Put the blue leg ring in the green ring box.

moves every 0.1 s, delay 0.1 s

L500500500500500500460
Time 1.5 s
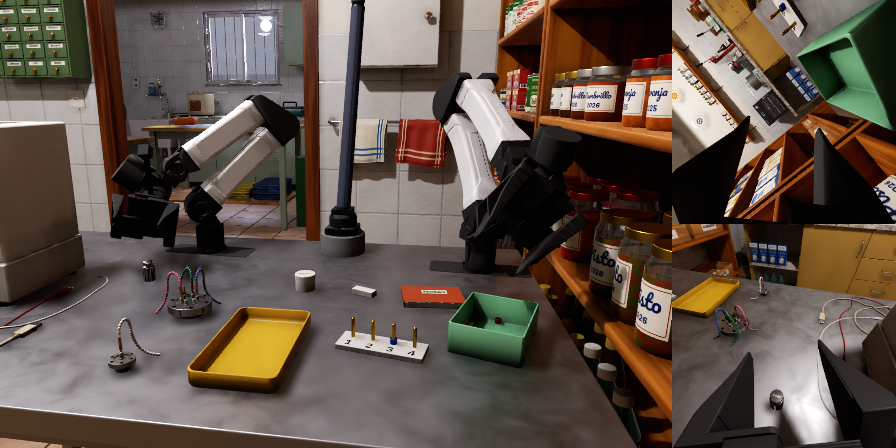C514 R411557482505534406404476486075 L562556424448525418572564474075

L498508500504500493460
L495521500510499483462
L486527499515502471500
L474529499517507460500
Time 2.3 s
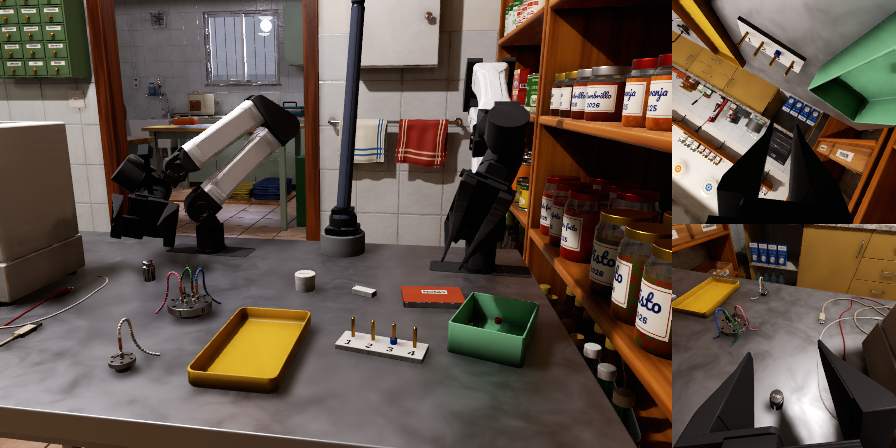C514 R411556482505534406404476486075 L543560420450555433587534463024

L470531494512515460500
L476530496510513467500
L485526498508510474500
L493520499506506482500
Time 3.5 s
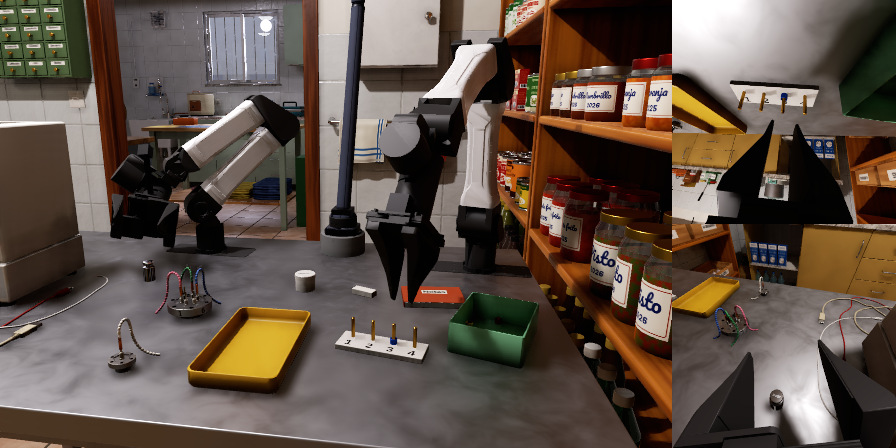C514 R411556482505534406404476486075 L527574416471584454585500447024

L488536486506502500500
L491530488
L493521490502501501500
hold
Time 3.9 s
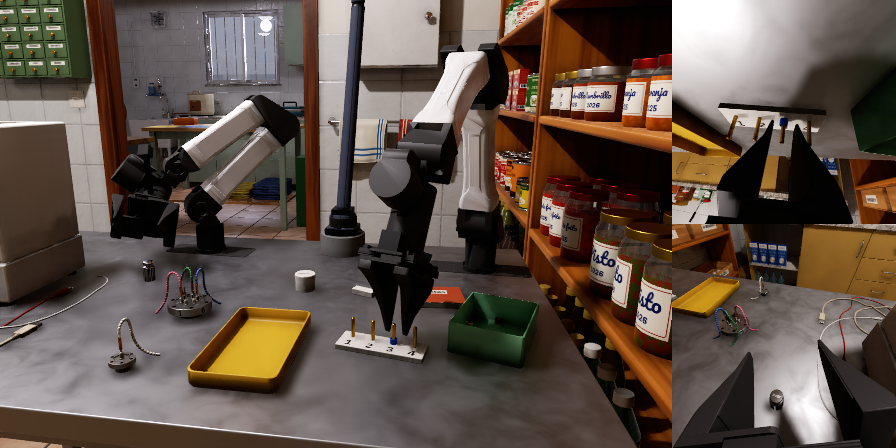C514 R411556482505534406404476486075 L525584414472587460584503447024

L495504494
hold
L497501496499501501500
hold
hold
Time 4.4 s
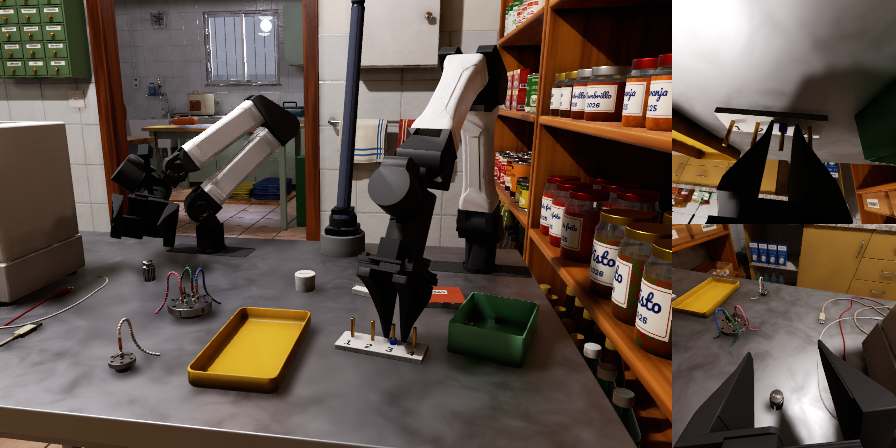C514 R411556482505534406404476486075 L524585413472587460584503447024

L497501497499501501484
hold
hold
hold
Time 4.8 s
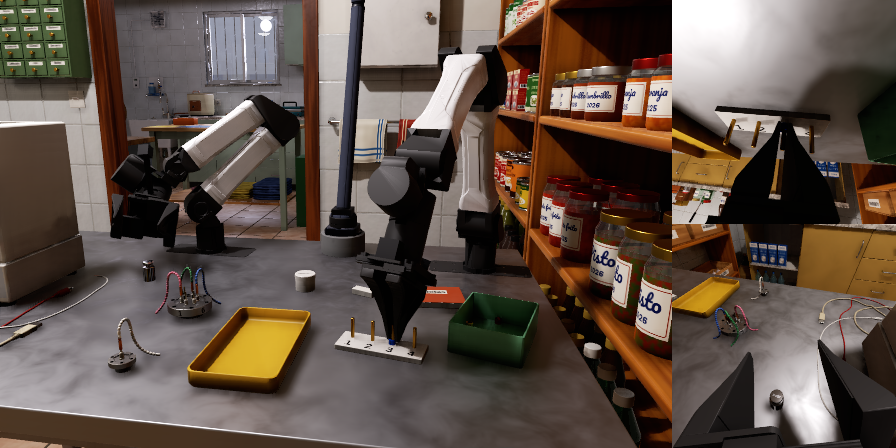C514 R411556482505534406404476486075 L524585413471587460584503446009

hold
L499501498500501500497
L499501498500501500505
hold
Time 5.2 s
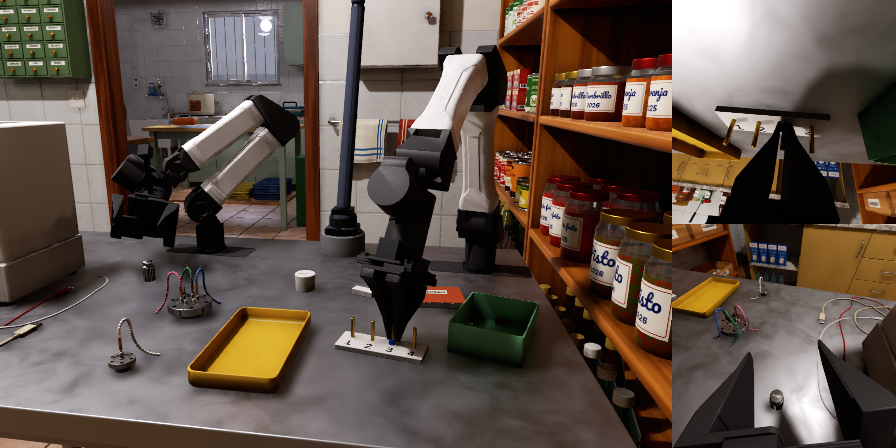C514 R411556482505534406404476486075 L524585413471587460584503446009

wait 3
L501497502501500500500
L503493505502500499500
L503487507503501498500
L503481508504500498500
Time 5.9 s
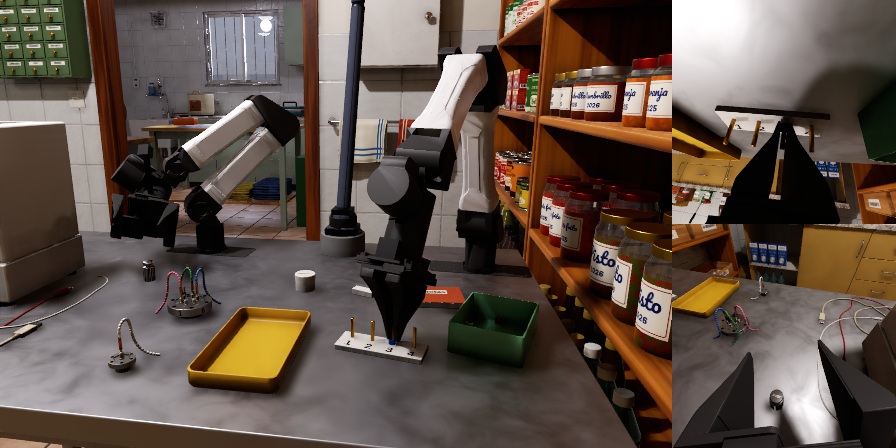C514 R411556482505534406404476486075 L524583413471587460584503446009

L504475507
L507471508504498498500
L513468508503495498500
L522466510503491498500
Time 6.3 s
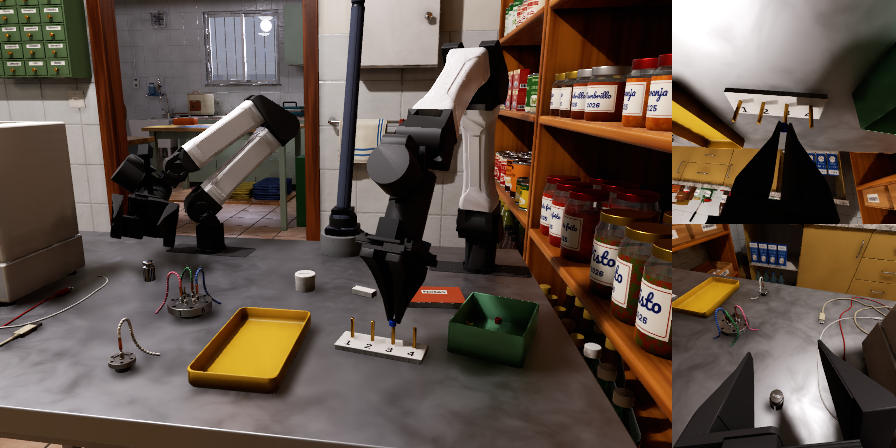C514 R411556482505534406404476486075 L524576412471587460584503446009

L539469513503487498500
L555473516504484498500
L567483520504483498500
L571494523504484499500
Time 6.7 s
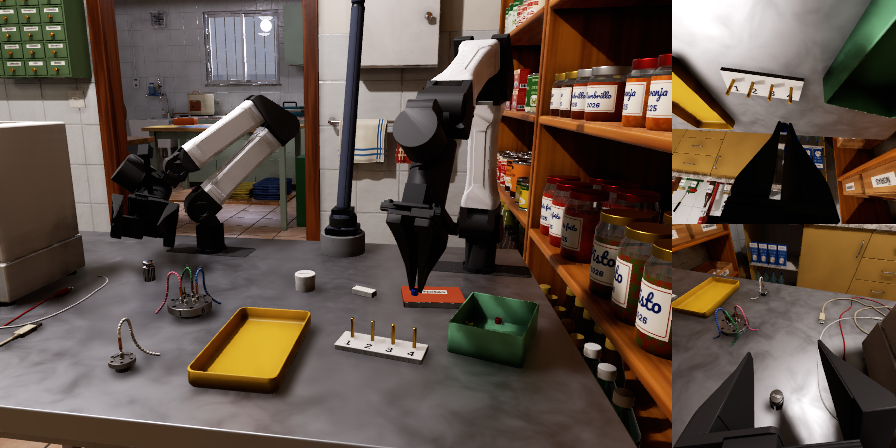C514 R411556482505534406404476486075 L534566414475587457590504456009

L567503522503485499500
L559508518502487500500
L545510514502491500500
L532511510501494500500
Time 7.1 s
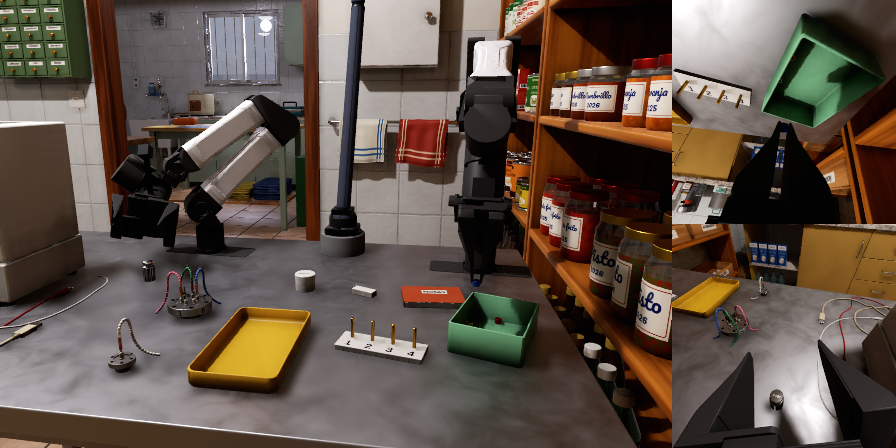C514 R411556482505534406404476486075 L555566419485588456596503473009

L517507505501497500500
L507504501
hold
hold
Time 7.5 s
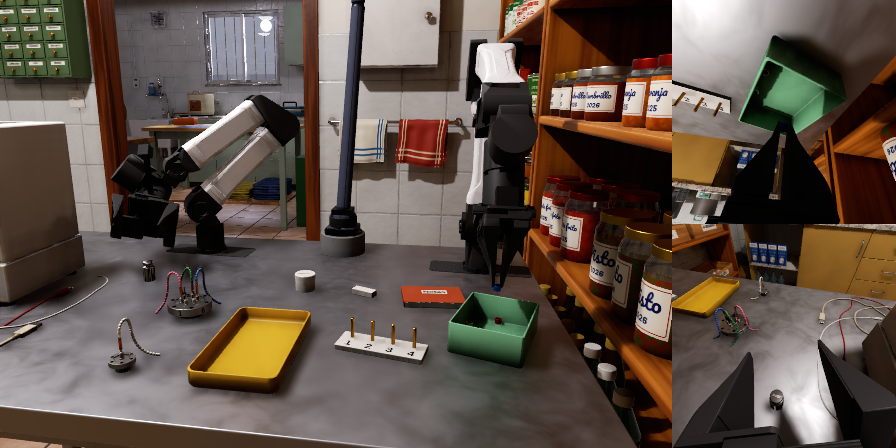C514 R411556482505534406404476486075 L562569422488589457598503479009

L496512487496501502500
L494525478494501502500
L493538476495501502500
L494541479496501501500
L495535483497501501500
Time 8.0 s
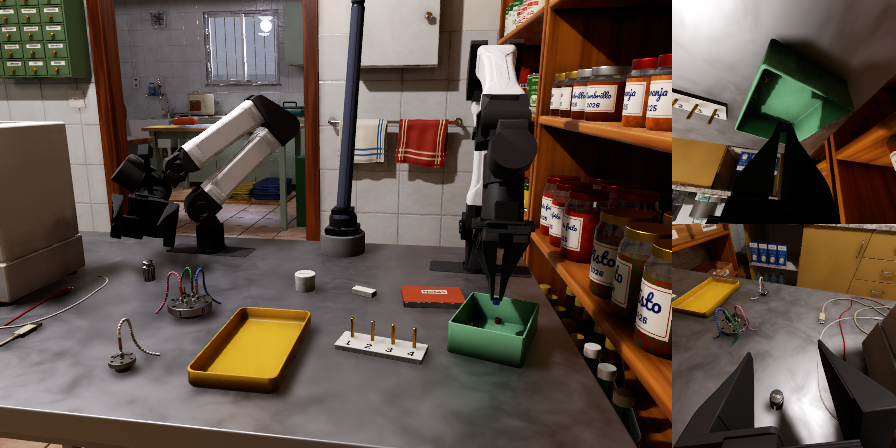C514 R411556482505534406404476486075 L561577419487590458598503479009

L497526489
L497517492498500501500
L497510495
hold
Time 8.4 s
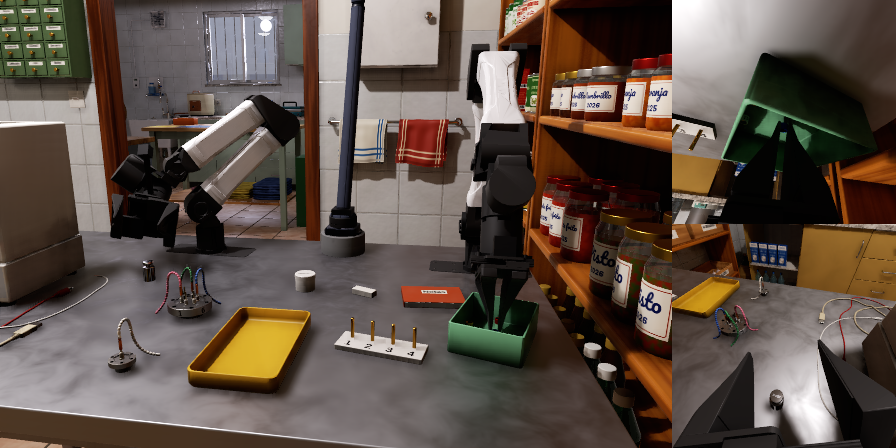C514 R411556482505534406404476486075 L561585418488590458598503478009

L498503497
hold
hold
L500500500500500500500
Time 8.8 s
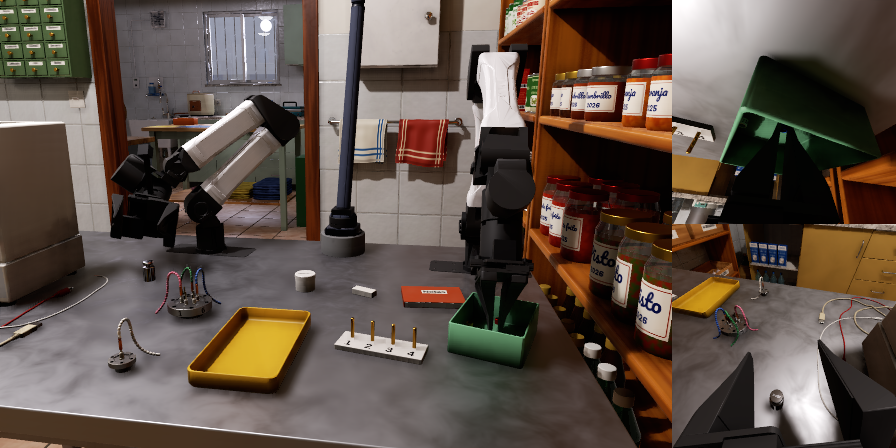C514 R411556482505534406404476486075 L561586418487589457598503478009

hold
hold
hold
L500500500500500500500
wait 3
L500500500500500500527
hold
hold
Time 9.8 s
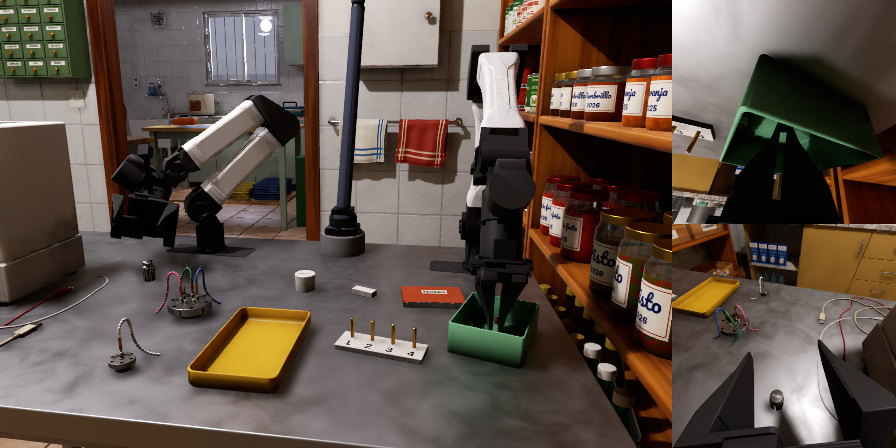C514 R411556482505534406404476486075 L561586417487589456598503478028

hold
L500499502501500500500
L499493508504501500500
L499483515507501500500
L500466518508501499500
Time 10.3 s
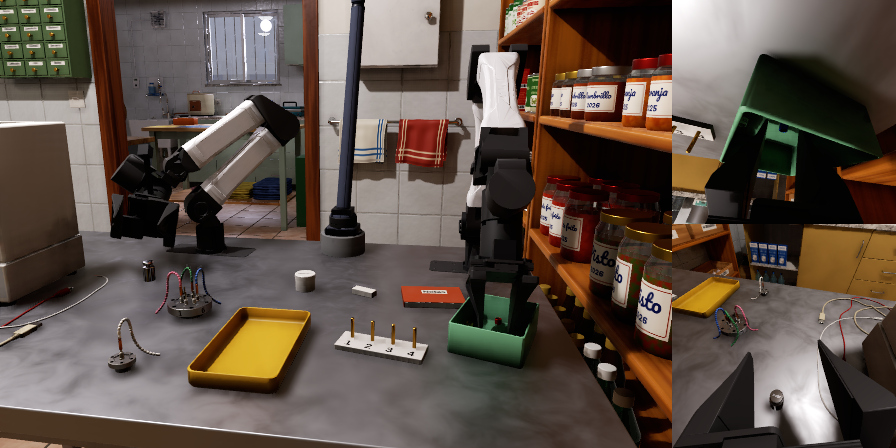C514 R411556482505534406404476486075 L561585417487589457598503478036

L501452520
L503444521505500500500
L504443521503500500500
L504452520502500500500
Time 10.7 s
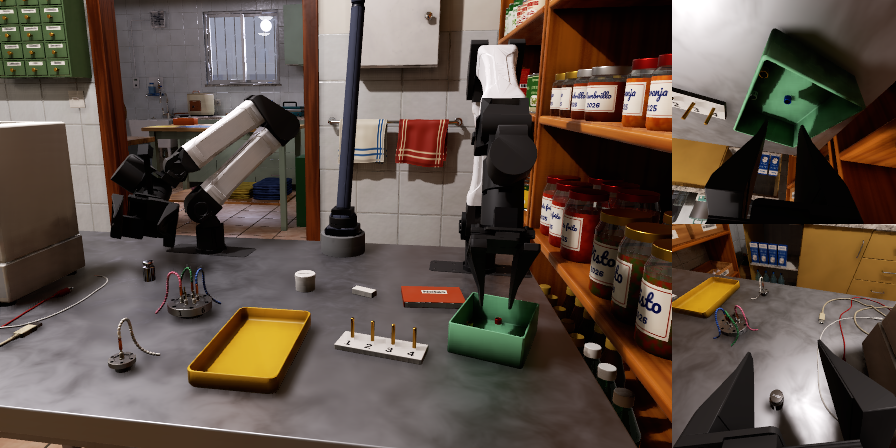C514 R411556482505534406404476486075 L561570418487589456597503478036

L502464516502500500500
L502480514502500500500
hold
hold
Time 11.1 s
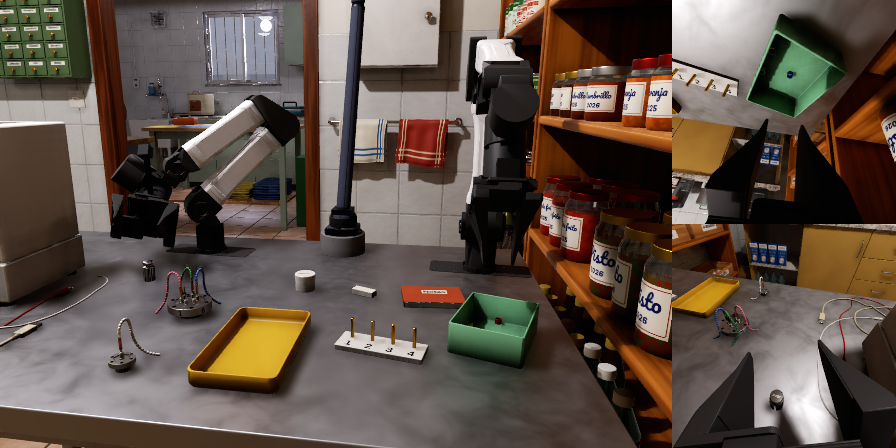C514 R411556482505534406404476486075 L561559420487588455597503478036

hold
hold
hold
hold
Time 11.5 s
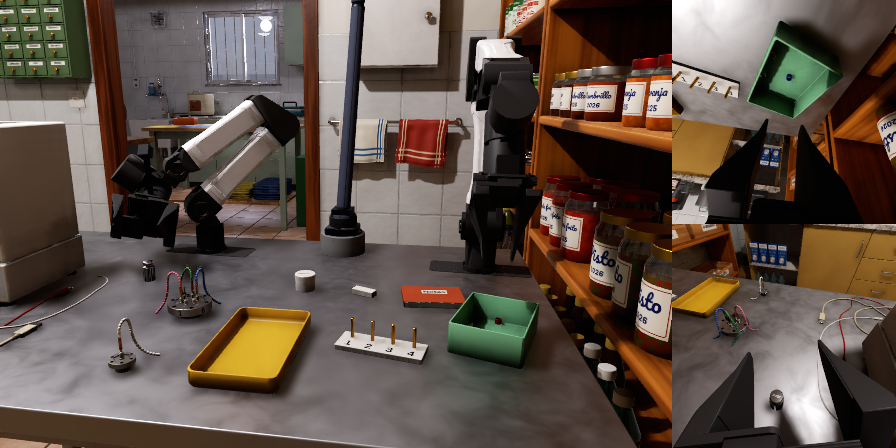C514 R411556482505534406404476486075 L562558422487589456598503478036

hold
hold
hold
hold
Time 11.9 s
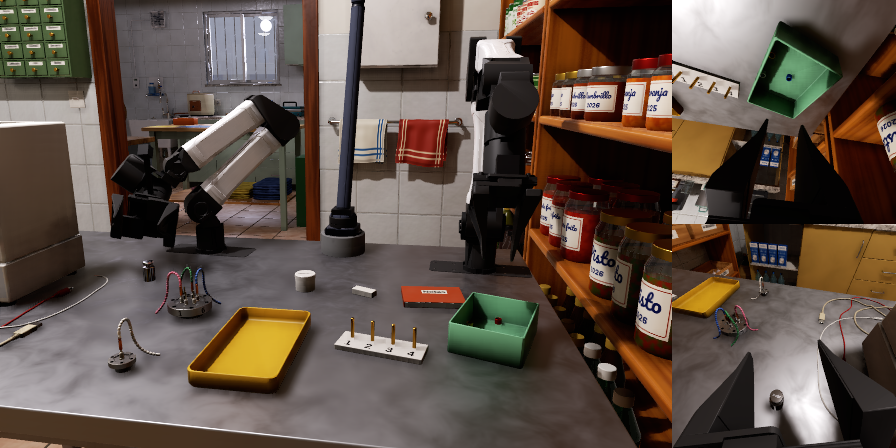C514 R411556482505534406404476486075 L562558422487589456598503478036

hold
hold
hold
hold
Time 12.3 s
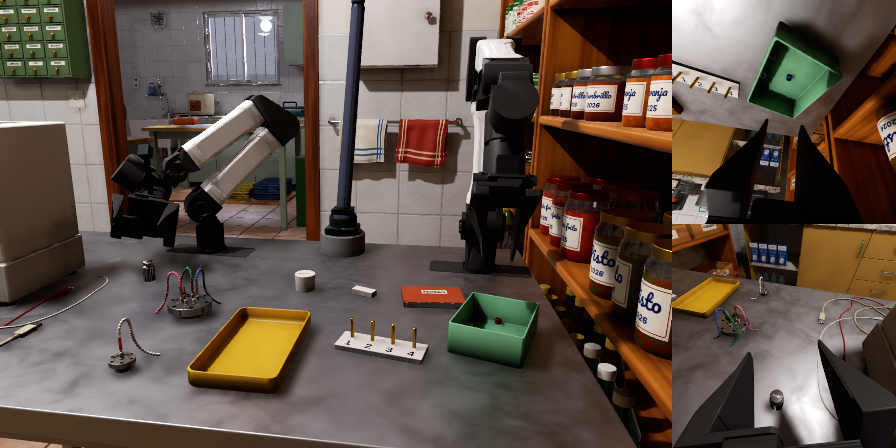C514 R411556482505534406404476486075 L562558422487589456598503478036

done
